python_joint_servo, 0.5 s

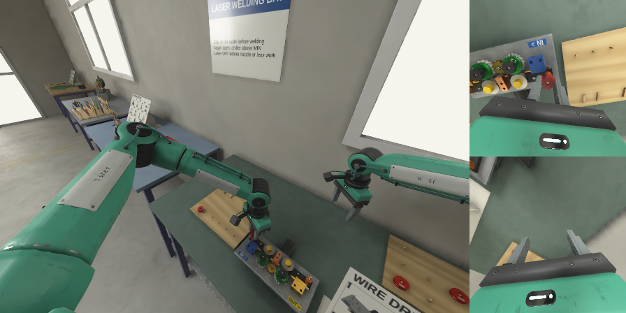R joints 103 40 -115 90 -80 73 -65, 648 -248 192, 0 0 -100, 93 37 0, 78. L joints 96 21 -117 104 90 -65 32, 524 50 102, 0 0 -100, 76 65 0, 25. Torso joints 741. Base. Camera 143 22 692, 81 22 -55, 26 -96 0
right.servo_j([1.801, 0.692, -2.011, 1.573, -1.396, 1.282, -1.127])
right.gripper.move(0.078)
left.servo_j([1.679, 0.369, -2.046, 1.810, 1.568, -1.126, 0.555])
left.gripper.move(0.025)
torso.move(0.741)
base.move(0.000, 0.000, 0.000)

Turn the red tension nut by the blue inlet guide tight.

right.servo_j([1.806, 0.692, -2.009, 1.574, -1.393, 1.288, -1.127])
left.servo_j([1.690, 0.373, -2.045, 1.809, 1.592, -1.127, -0.532])
left.gripper.move(0.016)
torso.move(0.736)
